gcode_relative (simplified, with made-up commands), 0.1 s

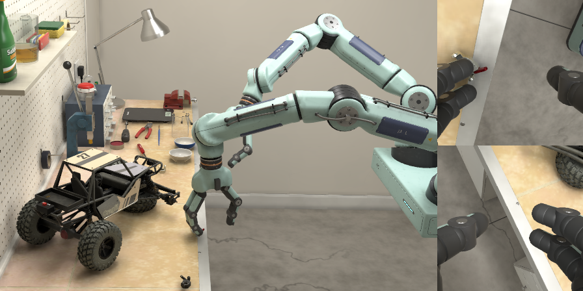R 734 -51 137, 43 45 -79, 86 -48 19, 45, tips 0 -35 177, 15 32 178, -15 33 178. L 771 200 37, -8 -1 -100, -94 -34 7, 78, tips 0 51 177, 15 -48 179, -15 -49 178. Camera 873 1725 860, -6 -93 -36, -100 5 4

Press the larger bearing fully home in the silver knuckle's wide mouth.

T1 G91 G1 X1.8 Y6.6 Z1.8 A0.0 B0.0 C0.0 S45.4
T2 G91 G1 X-0.6 Y1.7 Z8.5 A0.0 B0.0 C0.0 S77.9
T2 M100 (index) 0.0 -1.2 0.2
